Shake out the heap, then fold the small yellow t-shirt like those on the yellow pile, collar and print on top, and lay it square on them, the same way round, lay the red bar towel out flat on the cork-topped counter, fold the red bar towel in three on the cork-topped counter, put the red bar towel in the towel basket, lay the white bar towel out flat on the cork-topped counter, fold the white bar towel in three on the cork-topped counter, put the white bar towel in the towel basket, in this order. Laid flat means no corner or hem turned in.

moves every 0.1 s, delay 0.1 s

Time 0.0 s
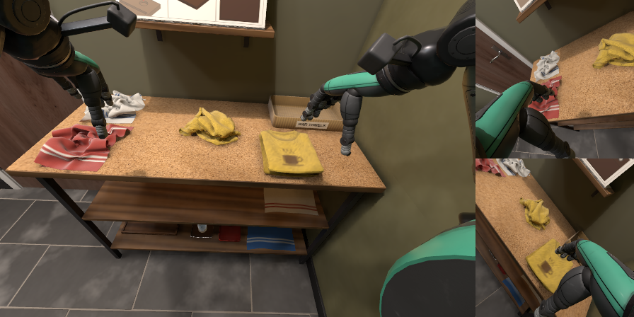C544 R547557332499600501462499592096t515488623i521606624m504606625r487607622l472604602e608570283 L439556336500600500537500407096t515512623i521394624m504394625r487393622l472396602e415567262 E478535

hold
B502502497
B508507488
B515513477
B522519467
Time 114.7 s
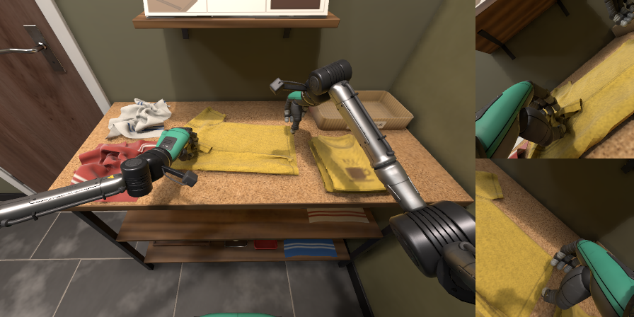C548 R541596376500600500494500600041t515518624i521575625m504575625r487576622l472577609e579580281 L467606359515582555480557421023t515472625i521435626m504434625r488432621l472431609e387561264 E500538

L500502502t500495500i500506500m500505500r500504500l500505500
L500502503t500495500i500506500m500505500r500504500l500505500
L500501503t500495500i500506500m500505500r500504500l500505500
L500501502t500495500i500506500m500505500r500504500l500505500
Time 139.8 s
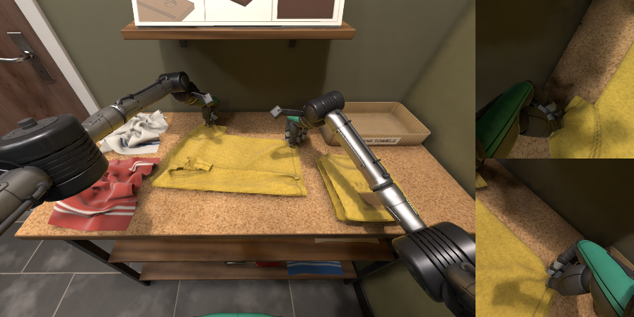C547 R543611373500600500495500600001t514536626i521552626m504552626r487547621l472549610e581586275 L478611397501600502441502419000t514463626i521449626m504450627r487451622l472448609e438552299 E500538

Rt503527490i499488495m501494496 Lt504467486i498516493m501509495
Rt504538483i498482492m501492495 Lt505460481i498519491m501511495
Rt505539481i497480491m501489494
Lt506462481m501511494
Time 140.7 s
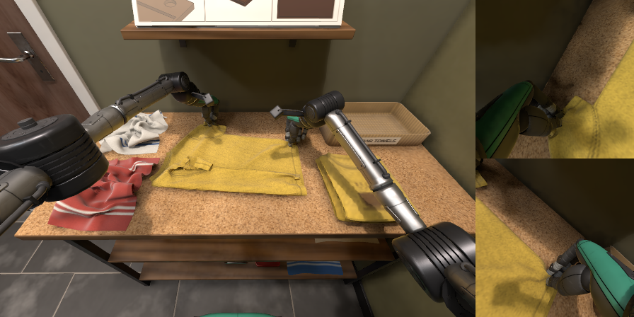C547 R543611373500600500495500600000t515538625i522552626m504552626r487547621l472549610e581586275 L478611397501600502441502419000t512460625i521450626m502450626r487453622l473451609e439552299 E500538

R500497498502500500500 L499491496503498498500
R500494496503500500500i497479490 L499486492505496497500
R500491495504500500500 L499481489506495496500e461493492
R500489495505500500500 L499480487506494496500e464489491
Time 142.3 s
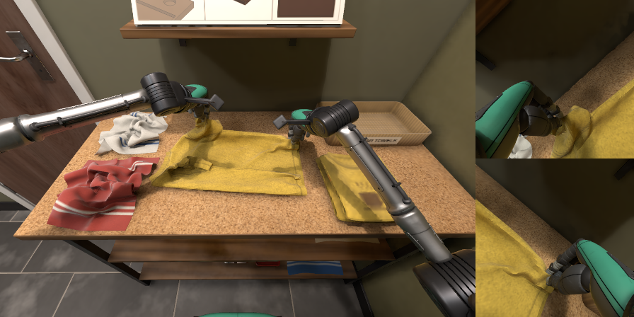C548 R542602366499598519495481598000t515539626i522552626m504553626r487547621l472549610e587590265 L476588373506595530483530406000t512460625i521450626m502450626r487453622l473451609e401546285 E500538

R499500493504500501500 L499501479502490500500
R499501493504500500500 L499502478502490500500
R499502492504500500500 L499504478502490500500
R500502492504500500500 L500505478502489501500e501503500
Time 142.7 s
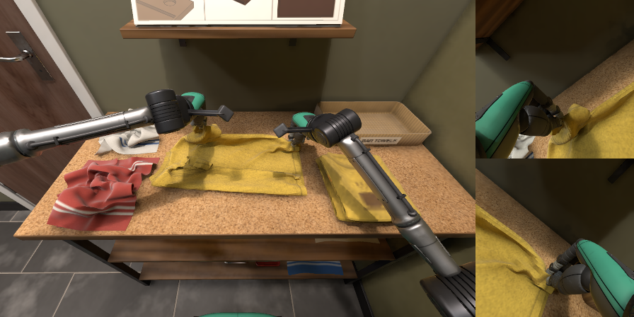C548 R542603362498597526495474596000t515539625i522552626m504553626r487547621l472549610e589592260 L475588363501594534499534406000t512460625i521450626m502450626r487453622l473451609e399549282 E500538

R500502492504500500500 L500506478501489501500
R499502493504500500500 L500506478501490500500
R499503493504500500500 L499508479501490500500
R499503493504500500500 L499508481502491501500
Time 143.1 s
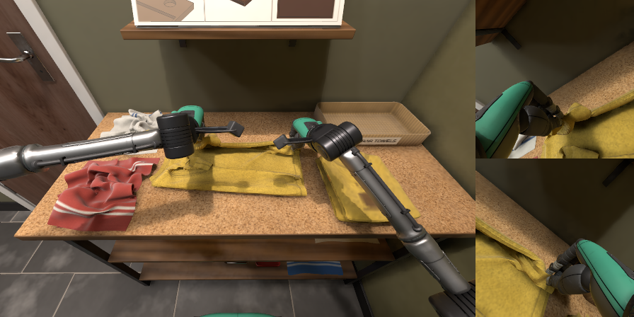C547 R542604359498595532495468595000t515539625i522552626m504553626r487547621l472549610e591594255 L475591353495593537514537408000t512459625i521450626m502450626r487453622l473451609e400551283 E500538

R500503493503500500500 L499509481501491501500
R500503494503500500500 L500511482501491501500
R500505494503500500500 L500514483501491501500e508507504
R500505495503500500500 L499516484501492501500
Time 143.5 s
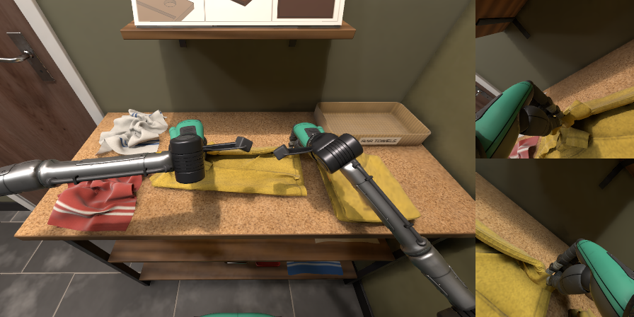C547 R541605357498593536495464593000t515539625i522552626m504553626r487547621l472549610e592595251 L474596346489592538526539412000t512459625i521450626m502450626r487453622l473451609e403555284 E500538

R500505495502500500500 L500515485501493501500
R500505496502500500500 L500514488501494501500
R500504497 L500510492500495501500
L499506496
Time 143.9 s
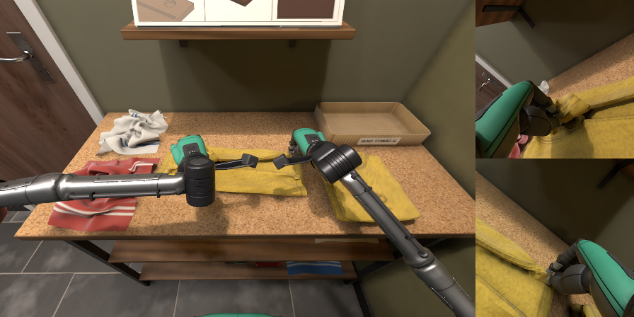C547 R541607355498592539495461592000t515539625i522552626m504553626r487547621l472549610e592596248 L474602341485591538533541415000t512459625i521450626m502450626r487453622l473451609e405558284 E500538

L499502499500499500500
L500500499
hold
L500499500
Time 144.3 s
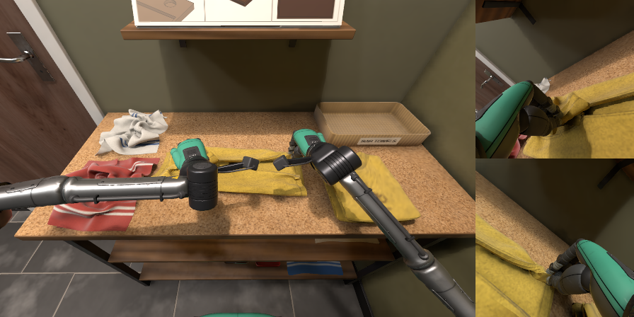C547 R541608355498592539495461592000t515539625i522552626m504553626r487547621l472549610e592596247 L474603340485591538534541415000t512459625i521450626m502450626r487453622l473451609e406560284 E500538

hold
R499500500
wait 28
R500501499501500500500 L500502499
R500503497 L500505498
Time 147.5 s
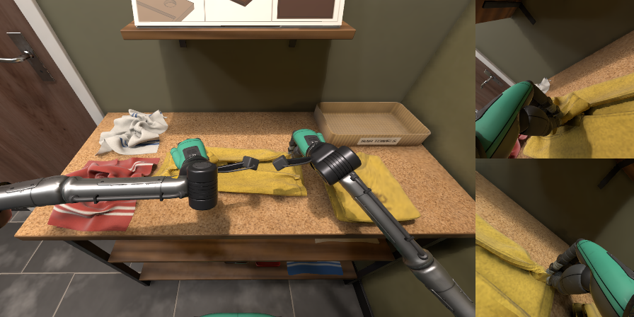C547 R541608355498592539495461592000t515539625i522552626m504553626r487547621l472549610e592596247 L474603340485591538534541415000t512459625i521450626m502450626r487453622l473451609e406560284 E500538

R500503497501500500500 L500506498
R500503498 L500505498
R500502499501500500500
hold
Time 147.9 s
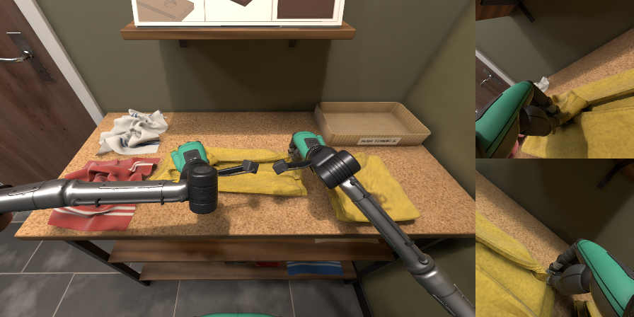C547 R541609354498592540495460591000t515539625i522552626m504553626r487547621l472549610e592597245 L474605339485591538534541415000t512459625i521450626m502450626r487453622l473451609e406561284 E500538

L500500500
hold
Rt505537481 Lt507464482
R500500499t503526488i498488495m501495496r500506501l499505500 Lt505476489i499510495m502504497r500494501l498495501
Rt501503497i499504499m500508499r499514501l499512501 L501499499t503499497i500493500m502490500r500488501l498485501
R500499498t500486499i499515500m500517500r500517501l500519500 L501499498t502516500i500482500m501483501r500480500l499479501
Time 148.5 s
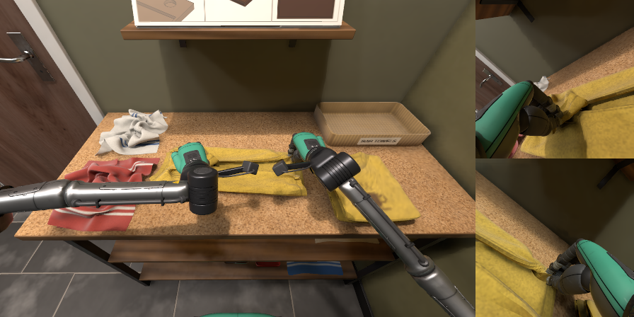C547 R541609354498591541495459591000t515539625i522553626m504554626r487550622l472552610e592597245 L474605339485591538534541415000t513459625i521449626m502449626r487450622l472448610e406561284 E500538

R500498498t500482499i499517499m500515499r500518500l500516500 L501499498t503520500i499482500m501485499r500485499l501484500
R500498498t500482500i499515499m500511499r501511499l501508499 L501499498t501518501i500485499m501487499r501493499l501492499
Rt500493500i500506499m500503499r500506499l501506499 L501499498t500507500i500494499m501494499r500494500l501496499
R500499498i500501500r500502500 L500499498t500501500i500499500r500496500
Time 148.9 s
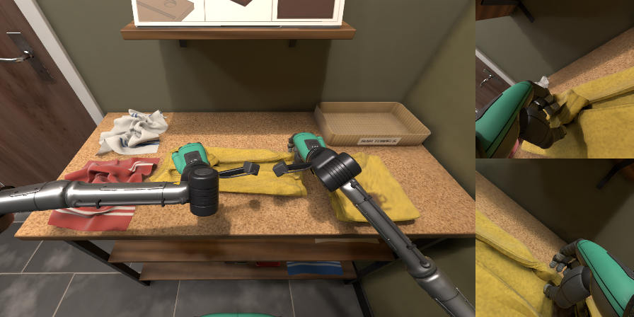C547 R541609353498591541495459591033t515523624i521571625m504571625r487569621l472569610e593597245 L474605339485591538534541415032t515477624i521430625m504431625r488433622l472429610e406561284 E500538

R500498498 L500498498
R500498498t500501500 L501498498
R500498498 L501499498
hold
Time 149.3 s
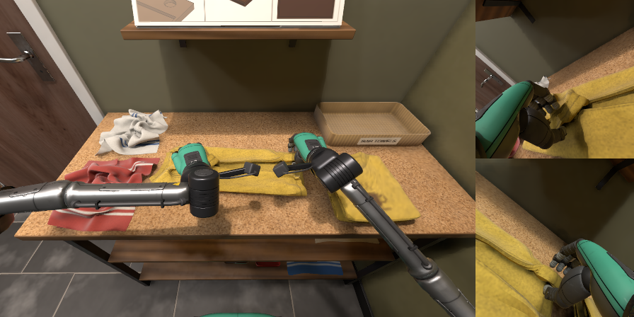C547 R541608353498591541495459591032t515523624i521570625m504571625r487571622l472573609e593597244 L474604338485591538534541415033t515477624i521430625m504430625r487429622l472427609e406561284 E500538

R500499499 L500499499
hold
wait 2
R500496498499500500500t500493500i500506500m500506500r500507500l500507500 L500495498499501499500t500506500i500494500m500494500r500494500l500494500
R500490496497500500500e505496506 L500490496498502499500r500493500l500493500
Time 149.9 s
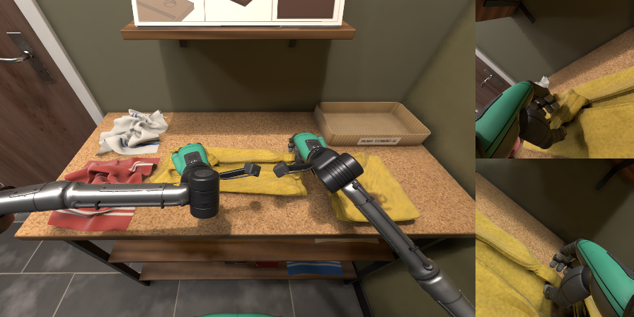C547 R541608352498591541495459591032t515523624i521570625m504571625r487571622l472573609e593597244 L474604337485591538534541415033t515477624i521430625m504430625r487429622l472427609e406561284 E500538

R500485495496500500500i500505500l500505500 L498485494497503499500i500495500e492489499
R500482494496500500500 L496483494496504499500
R499483493496500500500 L495484496496505498500
R499485494497499500500 L494487497496506498500
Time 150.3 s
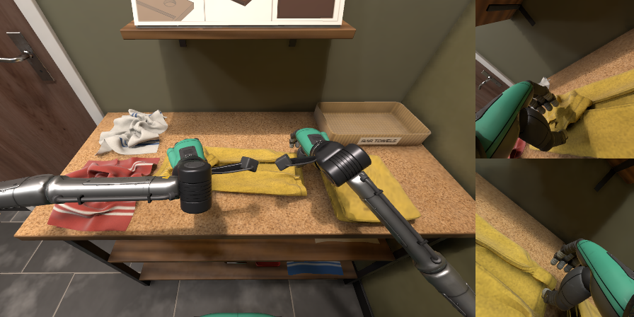C547 R541602350498593536496464593045t515517624i521576625m504577625r487578622l472579609e594595247 L474598335488593534531536412044t515483624i521424625m504424625r487423622l472421609e403557283 E500538

R499488494497499500500 L493488498496507499500
R499488494498499499500 L492488500497507500500
R500488494498498499500 L490489500497508500500
R500489494498497500500 L489489501497509499500
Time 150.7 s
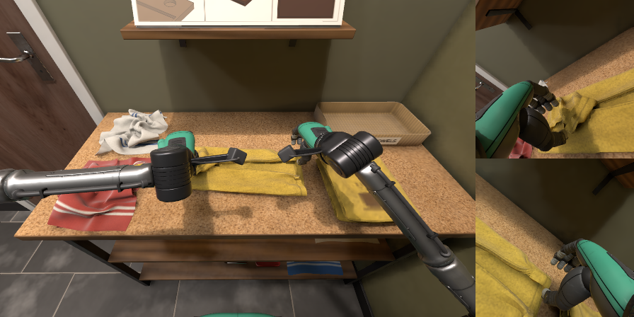C547 R541596347498595532494468595045t515516624i521576625m504577625r487578622l472579609e595593250 L470593334493595530521531407044t515483624i521424625m504424625r487423622l472421609e394552277 E500538

R499489494498497500500 L488489502497510499500
R499489494498496500500 L487490504497511499500
R499489494498495500500 L486491505497512500500
R499490495498495500500 L484491506497512500500
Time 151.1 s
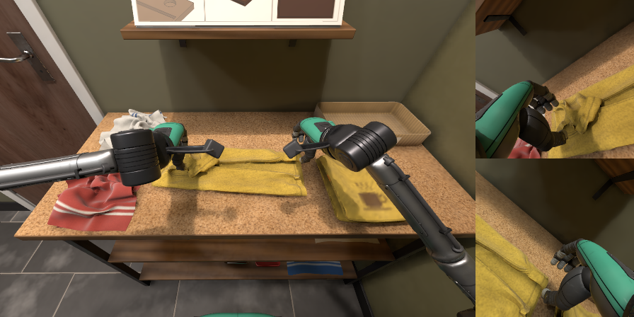C547 R541592344497596529488471595045t515516624i521576625m504577625r487578622l472579609e597591251 L465589335498597526506526404044t515483624i521424625m504424625r487423622l472421609e386547269 E500538

R500491495499494500500 L483491506498513500500
R500491495499494500500 L482492507498514500500
R499492495499493500500 L481493509498515500500
R499493495499493500500 L480493511498516500500
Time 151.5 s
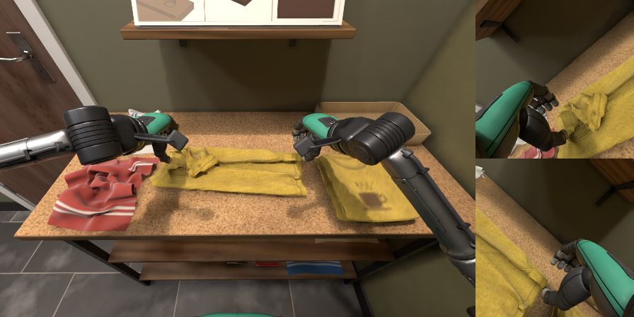C547 R540588342495596527481472594045t515516624i521576625m504577625r487578622l472579609e599590251 L459586338501597522489522403044t515483624i521424625m504424625r487423622l472421609e381543261 E500538

R499494495499492500500 L479494512498516500500
R499495496499492500500 L478495513498517500500
R499496496499491500500 L476496514498518500500
R499498496499491500500 L475497515499518500500
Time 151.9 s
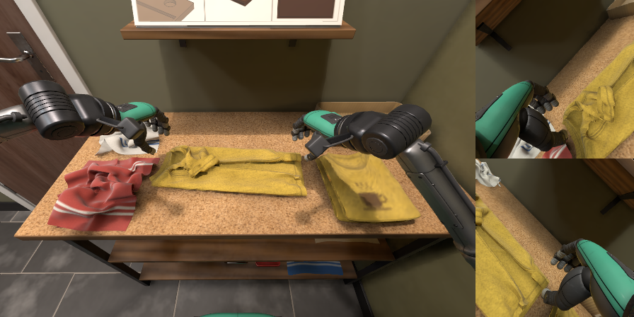C547 R540586340492596525470474592045t515516624i521576625m504577625r487578622l472579609e602588251 L451583343506598518465519408044t515483624i521424625m504424625r487423622l472421609e377540253 E500538

R499499497500493500500 L480498513500515500500
R500499498500495500500 L485499510500511500500
R500499499500497501500 L492500505
L498500501500502501500
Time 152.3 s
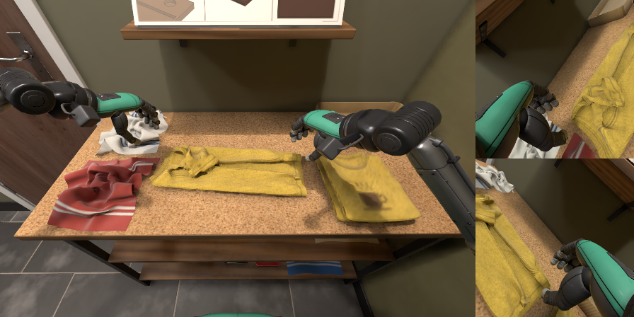C547 R539585338490597524460474588045t515516624i521576625m504577625r487578622l472579609e604586251 L442582348510598515445518419044t515483624i521424625m504424625r487423622l472421609e376539252 E500538

hold
L501500500500500500500
L500500500i500499500
Lt515495501i501489500m500495502r500499500
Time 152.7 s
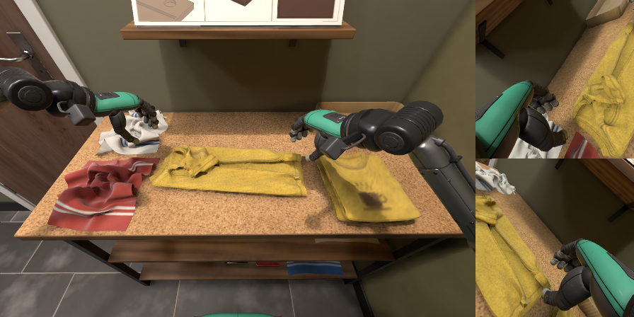C547 R539585338489597524460474588045t515516624i521576625m504577625r487578622l472579609e604586250 L442582349510598514443518419044t515483624i521424625m504424625r487423622l472421609e377539252 E500538

Lt541473493i502469496m500476503r500488501l499496499
Lt552451477i504446481m500452497r498466498l495485496
Lt536436461i504451476m500438481r496448487l492474491
Lt500436454i503471481m501455480r496449476l490466481
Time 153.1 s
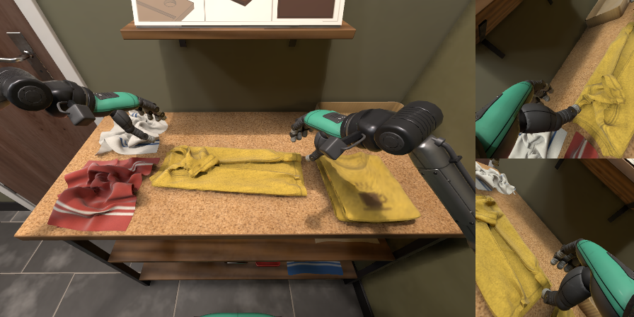C547 R539585338489597524460474588045t515516624i521576625m504577625r487578622l472579609e604586250 L442582349510598514443518419051t565449612i524380616m504386626r486398622l469411607e377539252 E500538

Lt487459470l493473481
Lt485480486i501493493m500490491l497486488
Lt492495498m500493493r499495495l499494493
L502501499
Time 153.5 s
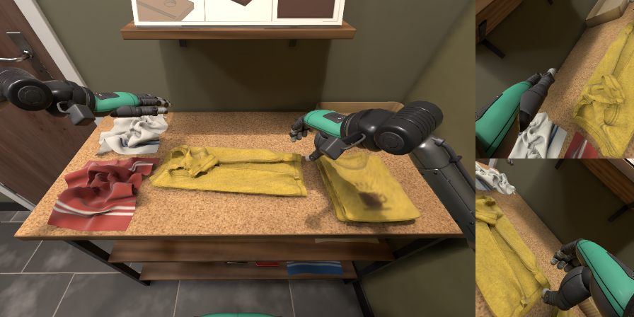C547 R539585338489597524460474588045t515516624i521576625m504577625r487578622l472579609e604586250 L442582348510598514443518419028t557396574i526358598m504349605r483356599l461379587e377539252 E500538

L508505498502497499500t500500501r500499499
L517511496505493498500t499500500m500499499
L525518494508489497500t499500500
L532522492509487496500t497499500e502509504
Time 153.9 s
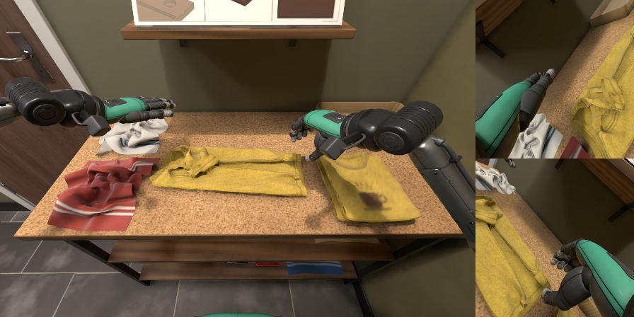C547 R539585338489597524460474588045t515516624i521576625m504577625r487578622l472579609e604586250 L447586348510597520450523416030t557397574i526357597m504347602r482355598l460377585e377540252 E500538

L534523492510487496500t495498500e505513510
L532522493510488496500t498499500
L529522493509489496500t502500500
L525520495508490497500
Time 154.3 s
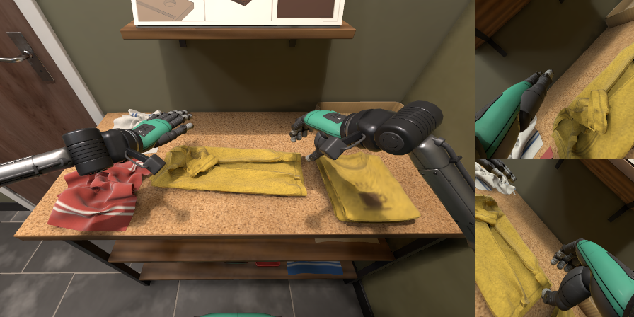C548 R539585338489597524460474588045t515516624i521576625m504577625r487578622l472579609e604586250 L462597345511592537471539413029t554395575i526357597m504347602r483355598l460377585e380549257 E500538

L520519496507492497500
L515519497505494498500t499500500
L509519498503496499500t501500500
L504518499t501500500
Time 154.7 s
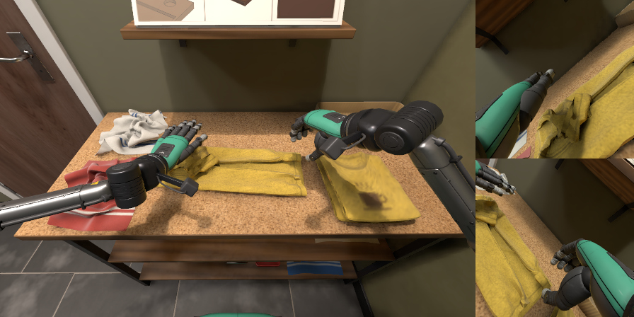C547 R539585338489597524460474588045t515516624i521576625m504577625r487578622l472579609e604586250 L468604344510589545481546413029t555396574i526357597m504347602r483355598l460377585e383556260 E500538

L501517499t501500500
L500516499e503504502
L500516499t501500500
L500515500
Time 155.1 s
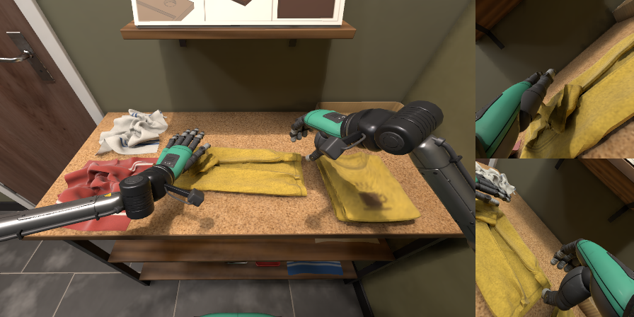C548 R539585338489597524460474588045t515516624i521576625m504577625r487578622l472579609e604586250 L469611344510588546481547414030t556396574i526357597m504347602r483355598l460377585e385560261 E500538

L500515500
L500515499t499500500
L500514499t498499500
L500513499
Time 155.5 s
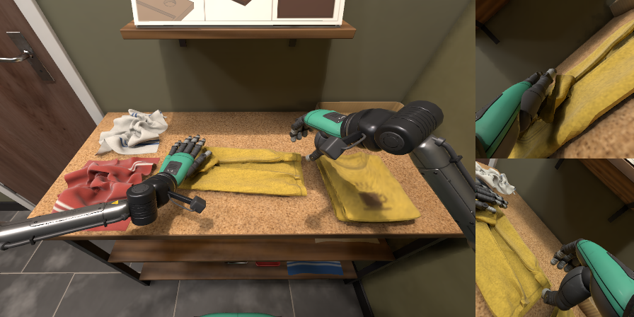C548 R539585338489597524460474588045t515516624i521576625m504577625r487578622l472579609e604586250 L469618344510588546481547414030t558397574i526357597m504347602r483355598l460377585e386563261 E500538

L500513500t499500500
L500512500
L500509500t499500500
L500506500
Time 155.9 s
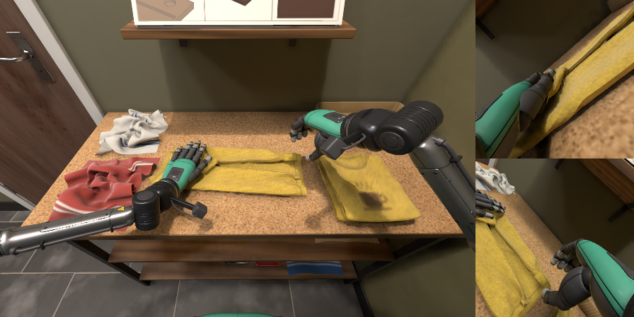C548 R539585338489597524460474588045t515516624i521576625m504577625r487578622l472579609e604586250 L469624344510588546482547414030t556396574i526357597m504347602r483355598l460377585e388566261 E500538

hold
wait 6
L499500500
hold
hold
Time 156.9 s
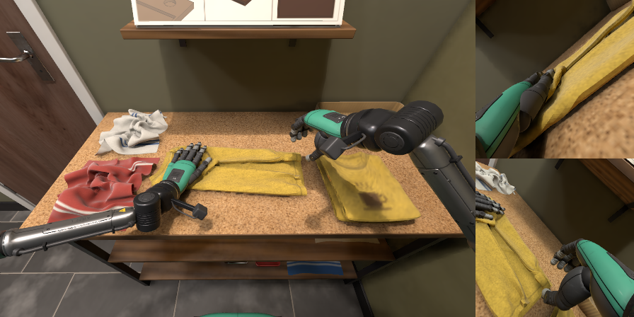C548 R539585338489597524460474588045t515516624i521576625m504577625r487578622l472579609e604586250 L469624344510588546481547414029t555396574i526357597m504347602r483355598l460377585e388566261 E500538

hold
L500492500
L500484500e497491502
L500476500e495487502
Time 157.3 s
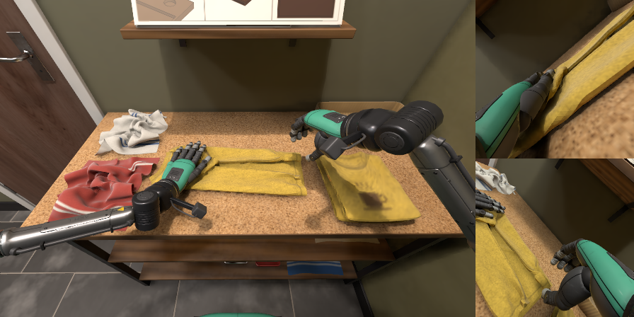C548 R539585338489597524460474588045t515516624i521576625m504577625r487578622l472579609e604586250 L468622344510588546481547414029t555396574i526357597m504347602r483355598l460377585e388566261 E500538

L500470500
L500467500
L501468500
L500475500
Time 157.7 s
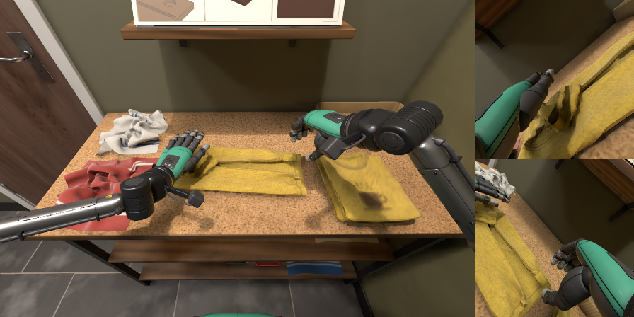C547 R539585338489597524460474588045t515516624i521576625m504577625r487578622l472579609e604586250 L469610344510588546481547414029t555396574i526357597m504347602r483355598l460377585e385560261 E500538

L500481501
L500490501
hold
hold
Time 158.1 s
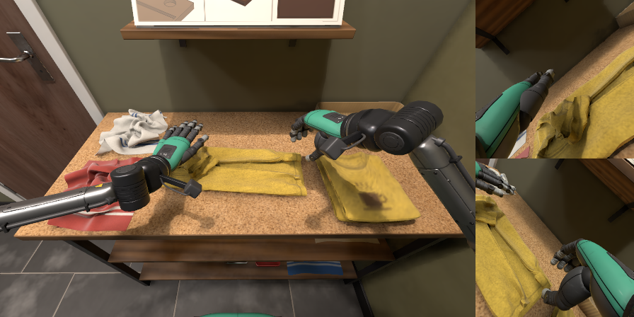C547 R539585338489597524460474588045t515516624i521576625m504577625r487578622l472579609e604586250 L469603344510588545481547414029t555396574i526357597m504347602r483355598l460377585e384557261 E500538

hold
L498503496500504500500
L497507492499509501500
L496510489497514501500
L495512487496517501500
